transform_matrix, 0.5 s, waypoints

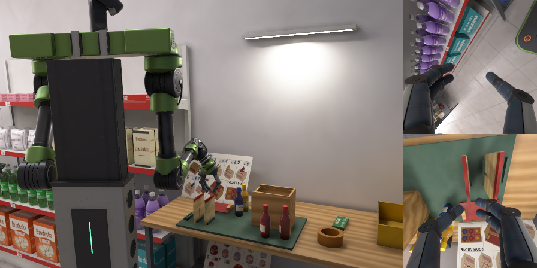R 422 -366 936, 14 -6 -99, 38 93 0, 21, tips 0 -20 146, 12 18 146, -12 18 147. L 256 247 968, 54 8 -84, -83 -12 -55, 59, tips 0 39 145, 12 -38 146, -12 -38 146. Base. Camera -1181 -481 1487, 98 10 -16, 9 -100 -3
right matrix: -0.915 0.378 0.142 0.422 0.373 0.926 -0.062 -0.366 -0.155 -0.004 -0.988 0.936; gripper: 0.021; thumb: 0.000 -0.020 0.146; index: 0.012 0.018 0.146; middle: -0.012 0.018 0.147
left matrix: 0.150 -0.829 0.539 0.256 -0.989 -0.124 0.083 0.247 -0.002 -0.546 -0.838 0.968; gripper: 0.059; thumb: 0.000 0.039 0.145; index: 0.012 -0.038 0.146; middle: -0.012 -0.038 0.146
base: 0.000 0.000 0.000

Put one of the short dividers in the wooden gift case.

right matrix: -0.914 0.380 0.143 0.418 0.375 0.925 -0.062 -0.368 -0.156 -0.003 -0.988 0.904; gripper: 0.013; thumb: 0.000 -0.015 0.145; index: 0.012 0.015 0.146; middle: -0.012 0.014 0.146
left matrix: 0.150 -0.829 0.539 0.256 -0.989 -0.124 0.083 0.247 -0.002 -0.545 -0.838 0.968; gripper: 0.060
